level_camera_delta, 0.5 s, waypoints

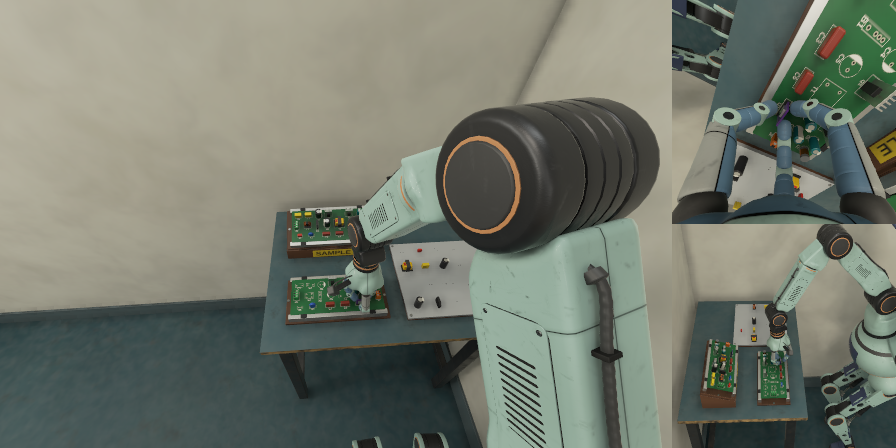R 67 650 339, 0 100 -7, -7 7 99, 18, tips 0 -17 147, 14 9 146, -15 9 147. Base. Camera 685, 0 73 69, 100 0 0

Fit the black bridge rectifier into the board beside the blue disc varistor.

R515476501501491500500t500501500i500501500m499500500 B500500500
